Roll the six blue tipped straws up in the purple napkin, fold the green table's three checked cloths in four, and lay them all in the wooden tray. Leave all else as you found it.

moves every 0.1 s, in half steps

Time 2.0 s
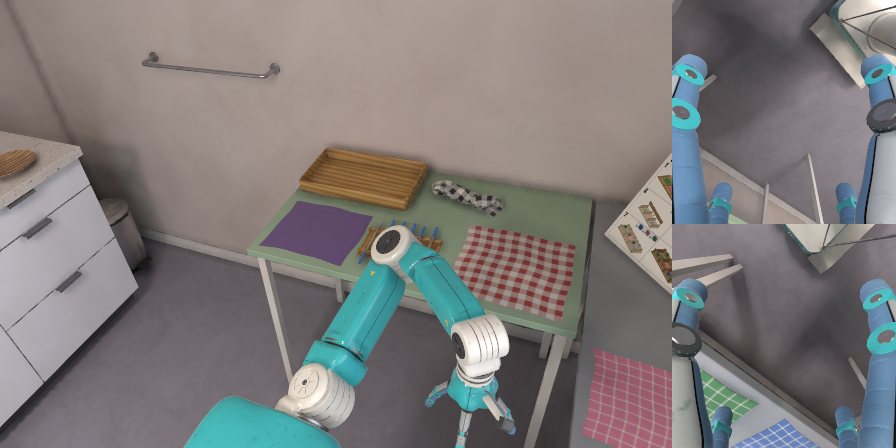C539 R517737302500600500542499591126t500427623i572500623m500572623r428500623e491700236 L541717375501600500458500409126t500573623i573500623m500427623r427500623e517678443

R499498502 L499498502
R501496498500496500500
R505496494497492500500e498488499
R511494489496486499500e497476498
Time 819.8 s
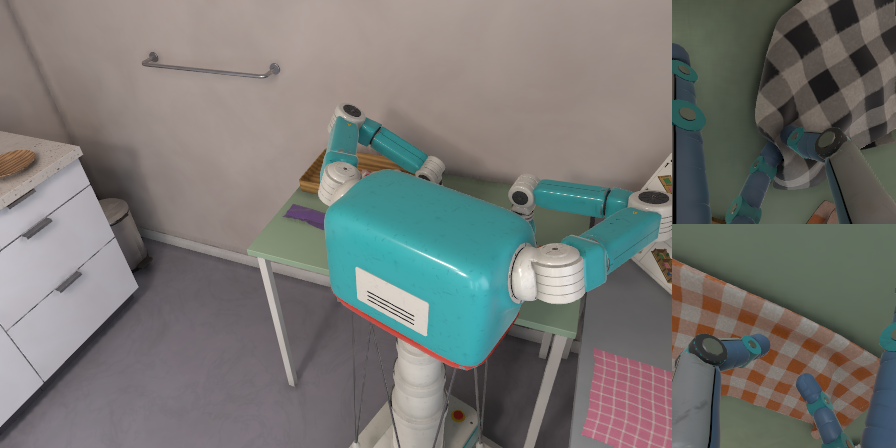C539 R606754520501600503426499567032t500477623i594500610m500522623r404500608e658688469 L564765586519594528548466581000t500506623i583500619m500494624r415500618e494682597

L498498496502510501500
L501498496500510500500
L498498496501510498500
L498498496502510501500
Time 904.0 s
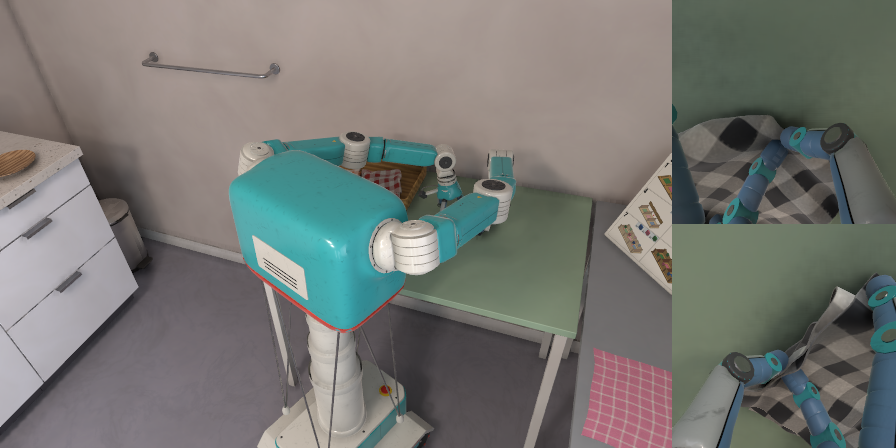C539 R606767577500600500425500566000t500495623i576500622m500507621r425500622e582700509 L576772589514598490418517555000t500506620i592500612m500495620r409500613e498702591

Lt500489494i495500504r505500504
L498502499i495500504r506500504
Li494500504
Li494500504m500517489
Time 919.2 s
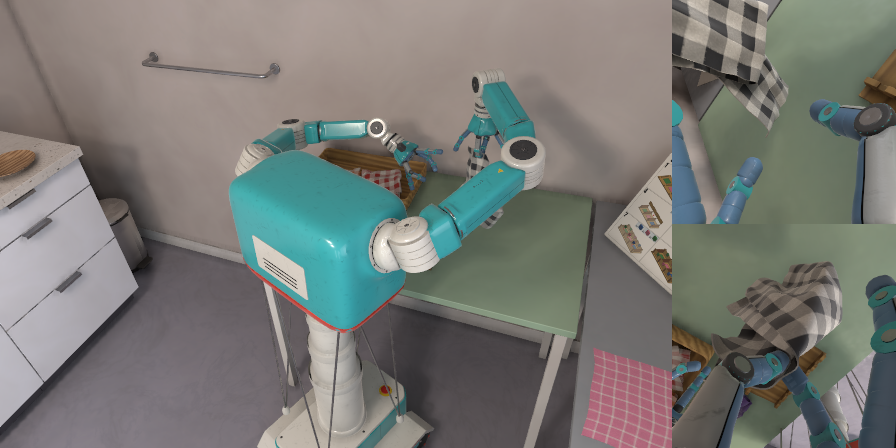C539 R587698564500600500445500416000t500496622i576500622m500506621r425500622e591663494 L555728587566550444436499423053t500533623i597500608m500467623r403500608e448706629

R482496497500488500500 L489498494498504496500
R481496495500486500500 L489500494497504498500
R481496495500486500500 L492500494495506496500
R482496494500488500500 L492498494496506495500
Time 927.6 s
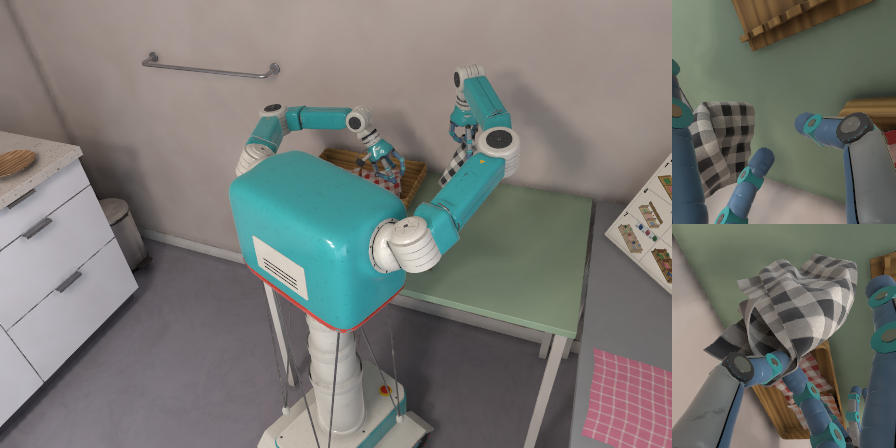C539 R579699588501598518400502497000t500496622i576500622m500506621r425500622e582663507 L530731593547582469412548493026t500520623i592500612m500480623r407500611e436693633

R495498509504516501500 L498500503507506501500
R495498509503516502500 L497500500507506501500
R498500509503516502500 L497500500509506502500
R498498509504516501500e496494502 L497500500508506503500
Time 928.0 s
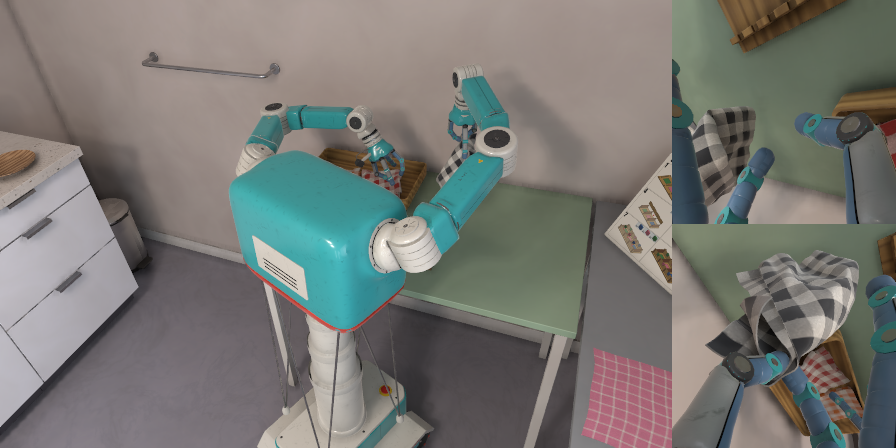C539 R579699590502598520400500509000t500496622i576500622m500506621r425500622e581663508 L530731594545585472412547500026t500520623i592500612m500480623r407500611e437693633

R498498509504516501500 L499500502506504502500
R497498510505516504500 L497498500507504501500
R497500510503516502500 L497498500509506502500
R498498509504516501500 L499500502509506502500
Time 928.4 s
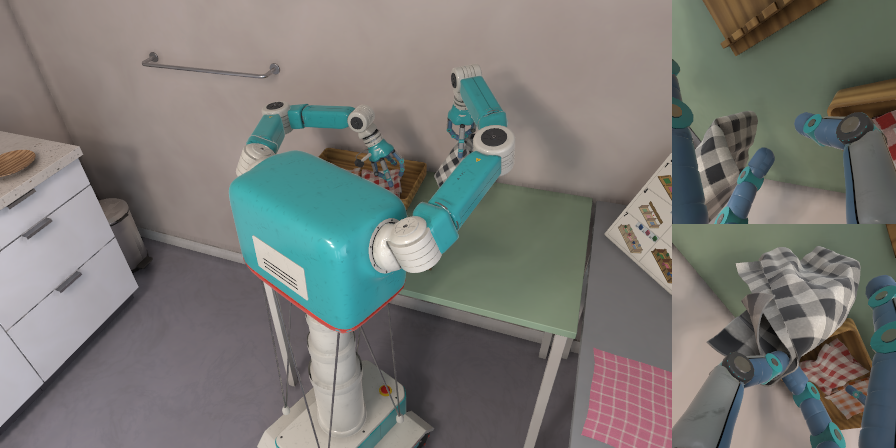C539 R579700593503597523402498521000t500496622i576500622m500506621r425500622e580663509 L529732595543587475411546506026t500520623i592500612m500480623r407500611e438692633

R497498510504516501500 L499500502507506501500
R497498510504516501500 L497500500507506501500
R497498510504516501500 L496500502507506501500
R497498508503516502500 L497500500507504501500
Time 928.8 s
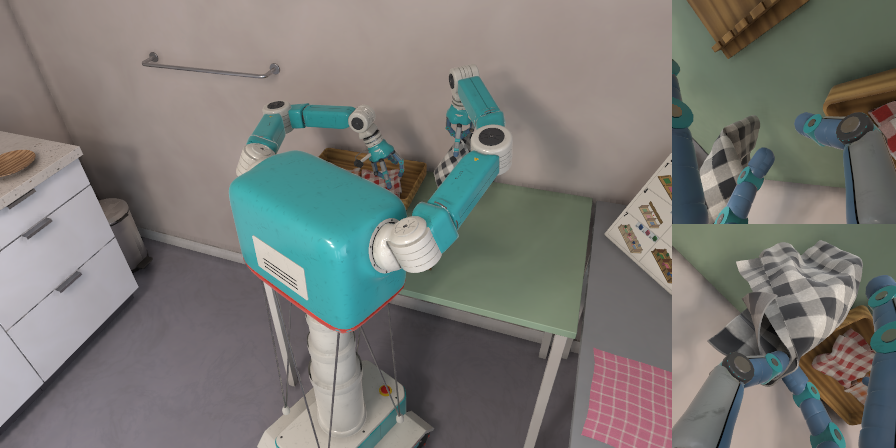C539 R579700595505597525406496533000t500496622i576500622m500506621r425500622e579663510 L529733595542588478411545512026t500520623i592500612m500480623r407500611e439691633

R498498503503510502500 L498498499504502501500
L498496499502502501500
hold
hold
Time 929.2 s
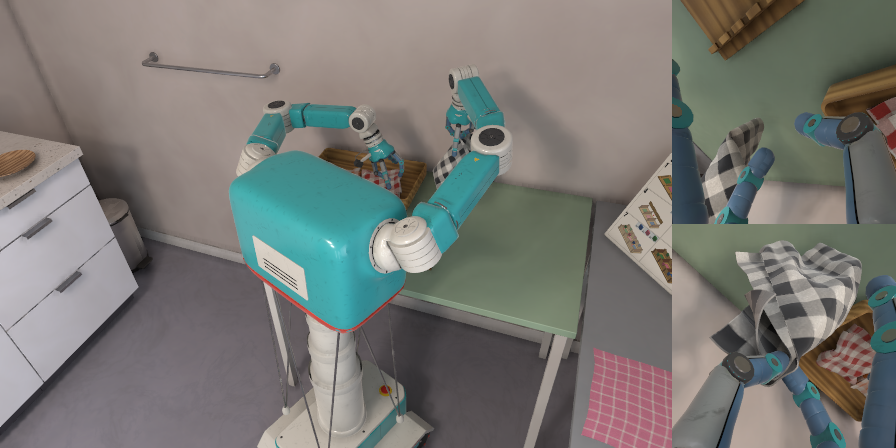C539 R578700596505596526407495536000t500496622i576500622m500506621r425500622e579663510 L529733595541589479411544514026t500520623i592500612m500480623r407500611e440691633

R498498503502506501500 L498498499503502500500
R497498508503514502500 L497500500507504501500
R497498510504516501500 L497500500509506502500
R497498510504516501500 L497500500507506501500
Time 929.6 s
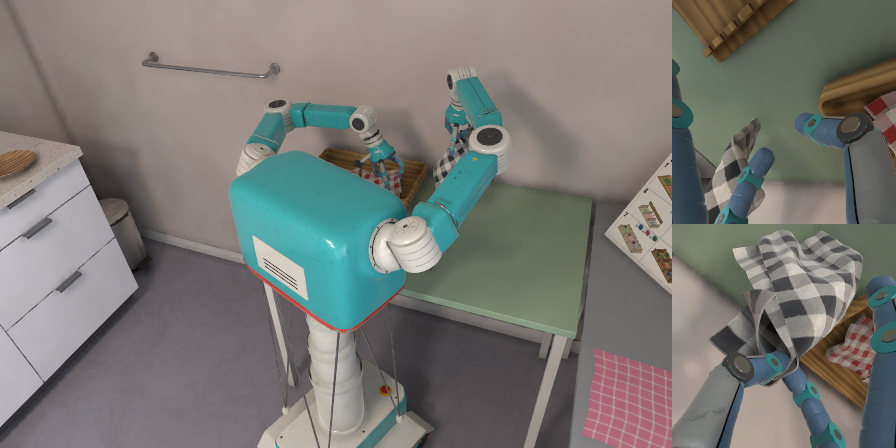C539 R578700597506596528410493543000t500496622i576500622m500506621r425500622e578664511 L529733596540590481412543518026t500520623i592500612m500480623r407500611e440690633

R498498509504516501500 L497500500507506501500
R498498509504516501500 L496500502508506503500
R497498510503516502500 L499500502508504503500
R497498510503516502500 L499500502507504501500
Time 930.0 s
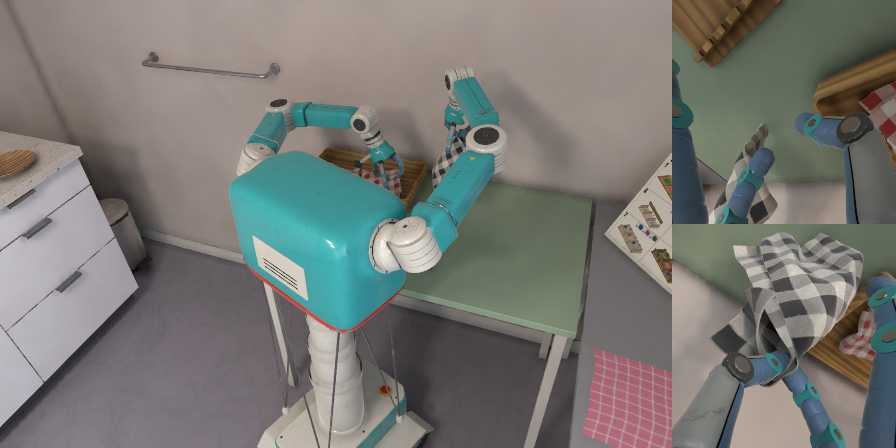C539 R578701600508595529417490555000t500496622i576500622m500506621r425500622e576664513 L529734596538591485412540525026t500520623i592500612m500480623r407500611e441689633

R497498510504516501500 L497498500507506501500
R495498509504516501500 L496498502507506501500
R497498508503516502500 L497498500507506501500
R497498508503514502500 L497500500507504501500
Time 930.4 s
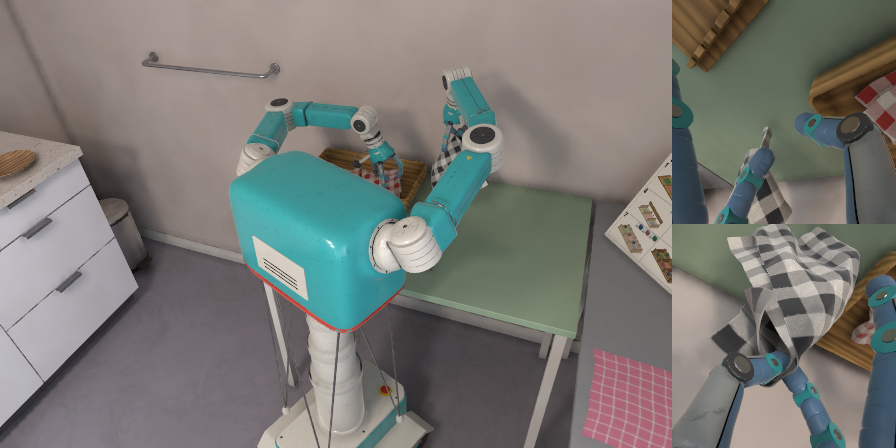C539 R578701602511595531424488564000t500496622i576500622m500506621r425500622e574664514 L528734597537592488413539531026t500520623i592500612m500480623r407500611e442689633

R498498506504510501500 L497500500504502501500
R498496503503506500500 L497498500503502502500
R500496500500504500500
hold
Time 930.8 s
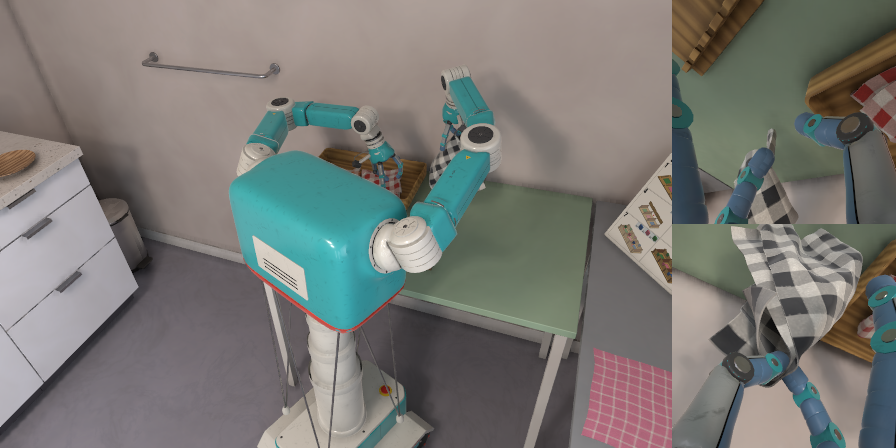C539 R578701603512594531427487567000t500496622i576500622m500506621r425500622e574664515 L528734597536593490413537533026t500520623i592500612m500480623r407500611e443688632

hold
L500498497
hold
hold
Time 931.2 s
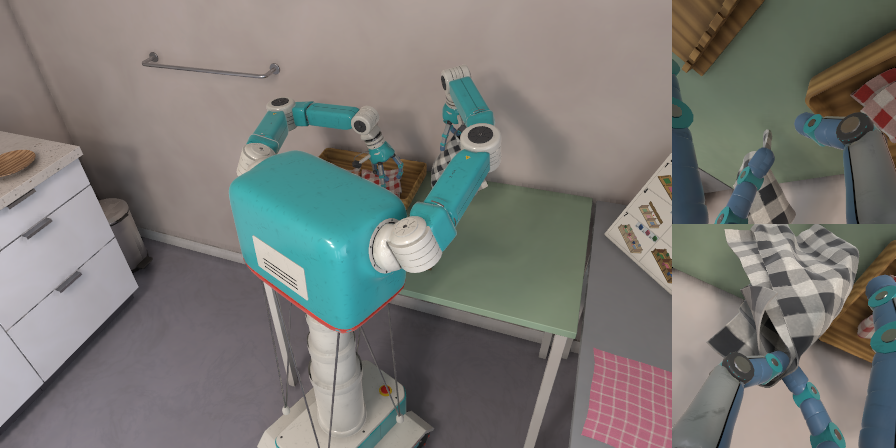C539 R578701603512594531427487567000t500496622i576500622m500506621r425500622e574664515 L528734597536593490413537532026t500520623i592500612m500480623r407500611e443688632

hold
hold
hold
hold
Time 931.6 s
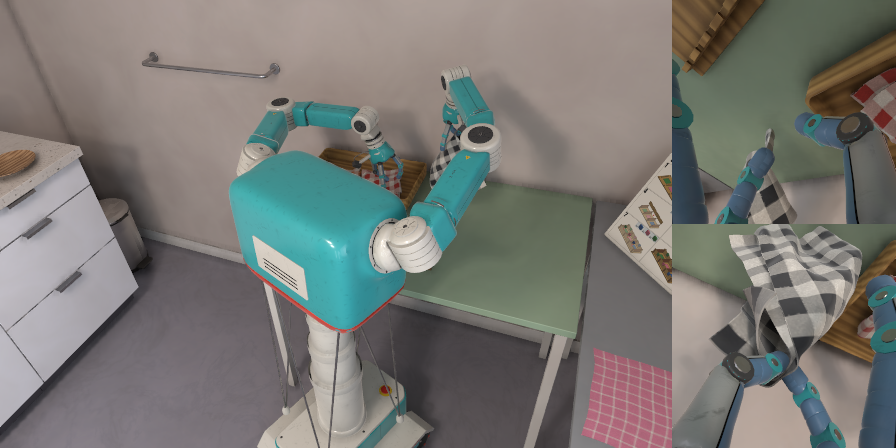C539 R578701603512594531427487567000t500496622i576500622m500506621r425500622e574664515 L528734597536593490413537532026t500520623i592500612m500480623r407500611e443688632

hold
hold
hold
hold
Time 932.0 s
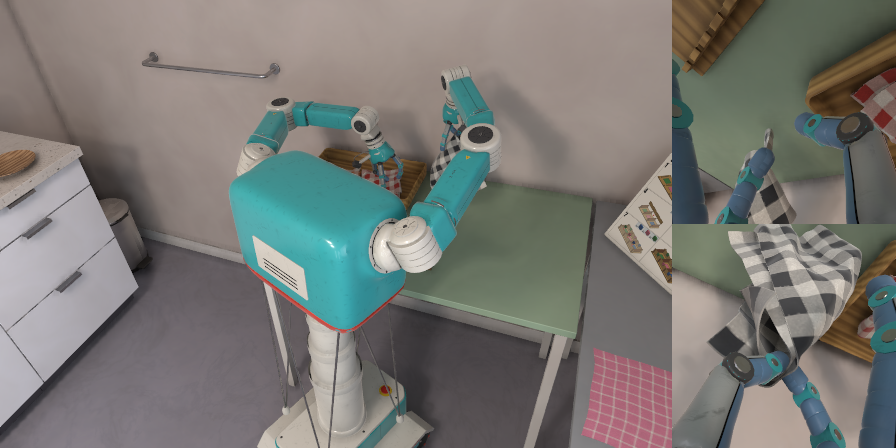C539 R578701603512594531427487567000t500496622i576500622m500506621r425500622e574664515 L528734597536593490413537532026t500520623i592500612m500480623r407500611e443688632

hold
hold
hold
hold
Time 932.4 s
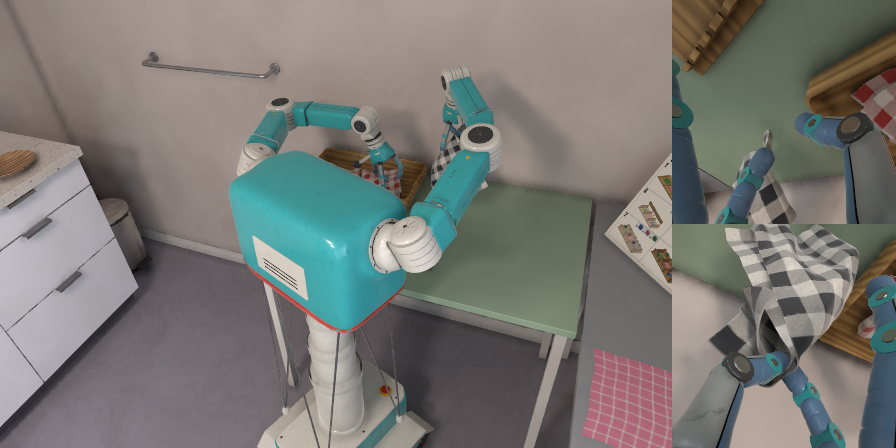C539 R578701603512594531427487567000t500496622i576500622m500506621r425500622e574664515 L528734597536593490413537532026t500520623i592500612m500480623r407500611e443688632

hold
hold
hold
hold
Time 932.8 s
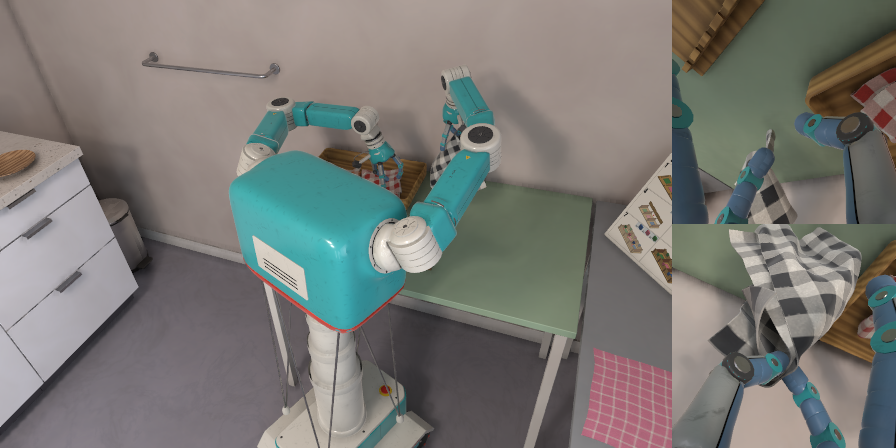C539 R578701603512594531427487567000t500496622i576500622m500506621r425500622e574664515 L528734597536593490413537532026t500520623i592500612m500480623r407500611e443688632

hold
hold
hold
hold
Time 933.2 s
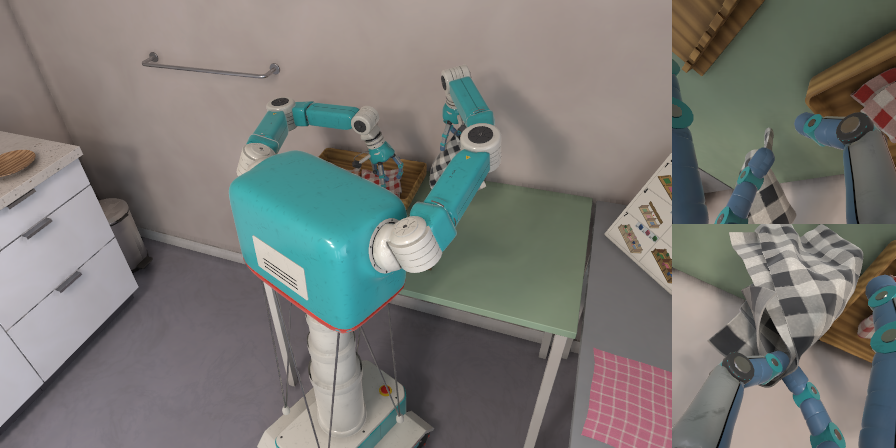C539 R578701603512594531427487567000t500496622i576500622m500506621r425500622e574664515 L528734597536593490413537532026t500520623i592500612m500480623r407500611e443688632

hold
hold
hold
hold
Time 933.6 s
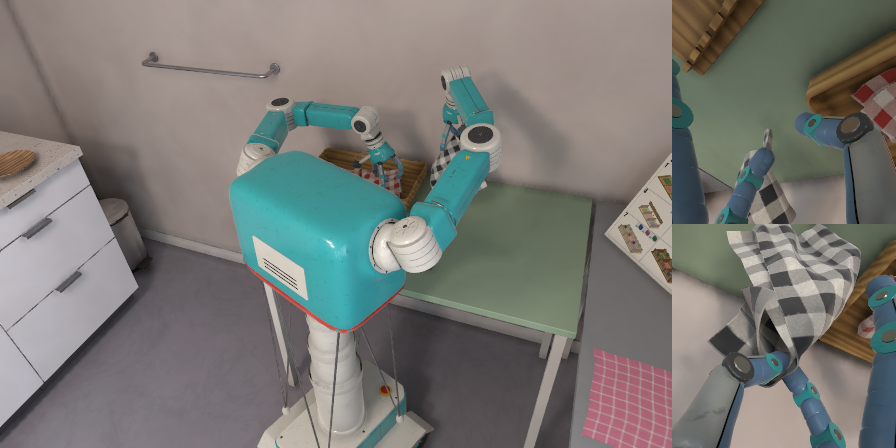C539 R578701603512594531427487567000t500496622i576500622m500506621r425500622e574664515 L528734597536593490413537532026t500520623i592500612m500480623r407500611e443688632

hold
hold
hold
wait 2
R497496498500498500500 L498496499498500499500t500506500m500494500
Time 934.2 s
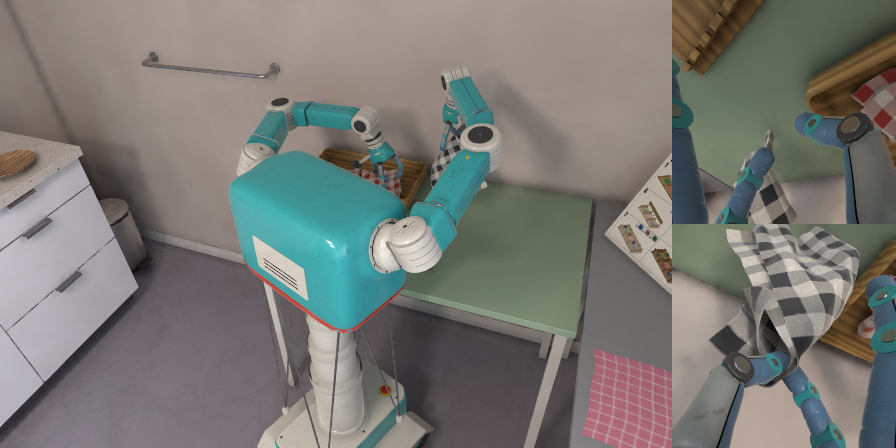C539 R578701603512594531427487567000t500496622i576500622m500506621r425500622e574664515 L528734597536593490413537532026t500520623i592500612m500480623r407500611e443688632

R498496496 L501496498497498498500t500512500m500488500
R499494494500496500500 L502496497495494496500
R499492494500494500500 L502496497494492495500
R499492494500492500500 L502494497491492495500
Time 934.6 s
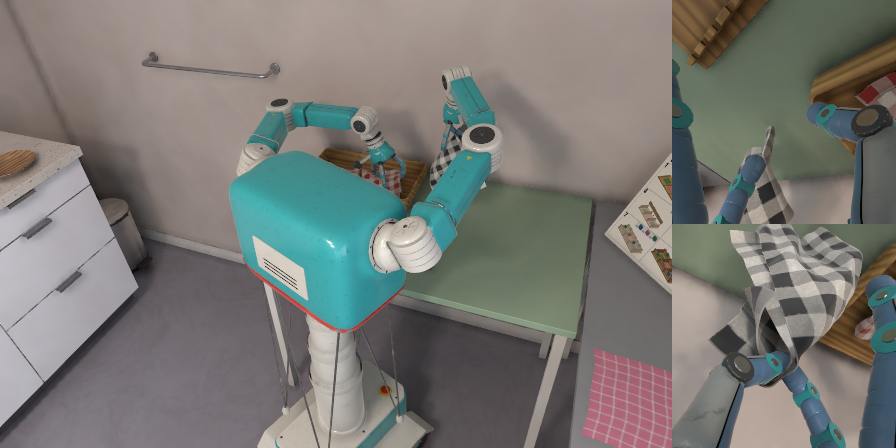C539 R578700603511594532425487565000t500496622i576500622m500506621r425500622e574664514 L529734597538592488413540528048t500531623i592500612m500470623r407500611e442689633

R499492494500492500500 L504494495491492495500
R501490493502492501500e509494492 L504494495491492495500
R499490492502492501500t500516489e509492492 L504494495491492495500
R498490493500492500500 L504494495491490495500
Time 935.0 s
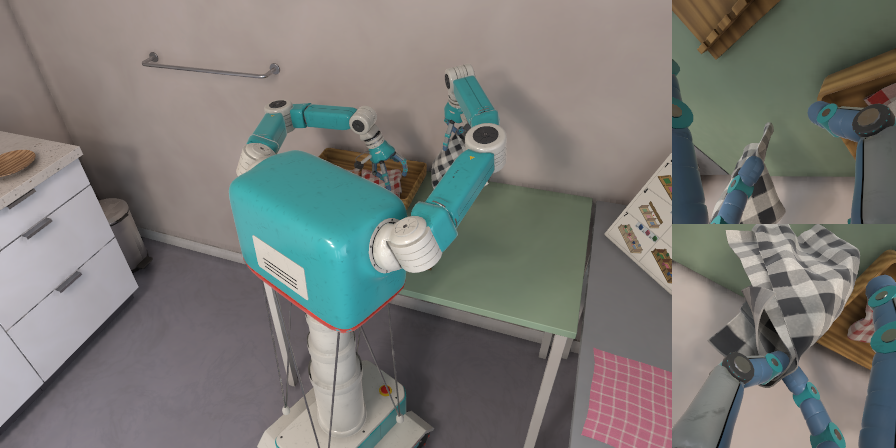C539 R578699602508594533421486560000t500496622i576500622m500506621r425500622e576663513 L530733596542589484413545519050t500532623i592500612m500469623r407500611e440690633

R498492493500492500500 L502496497491490495500
R501492493500492500500 L502494497491492495500
R501492493500492500500 L504494495491492495500e492500501
R501492493500492500500 L504494495491492495500
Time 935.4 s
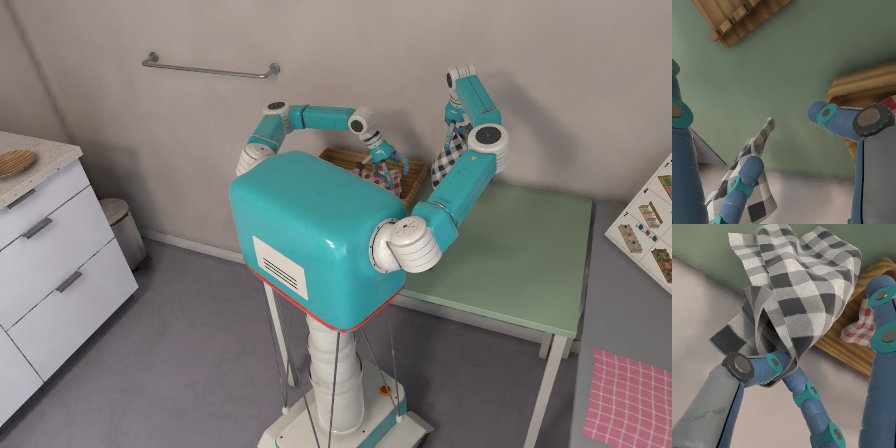C539 R578698600506594533418486555000t500496622i576500622m500506621r425500622e577663512 L531733595546587480413549510050t500532623i592500612m500468623r407500611e439691633

R499492494500492500500 L504494495489492494500
R499492494500492500500 L504496495489492494500
R498490493500492500500 L504496495491490495500
R499490492500492500500 L504494495491490495500
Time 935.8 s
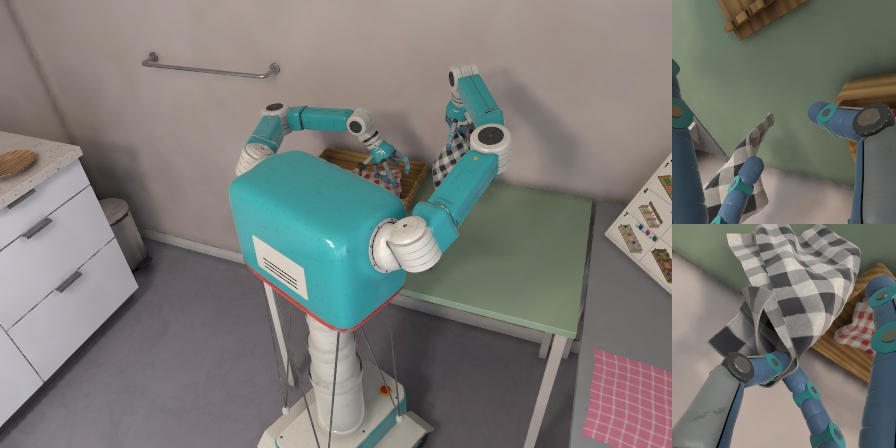C539 R578697599504594533414486550000t500496622i576500622m500506621r425500622e578663511 L532732595551583477415552500050t500532623i592500612m500468623r407500611e438693633

R501492493500492500500 L504494495491492495500
R499492494500492500500 L504494495491492495500
R499492494500492500500 L504494495491492495500
R499492492501490498500 L504494495491492495500
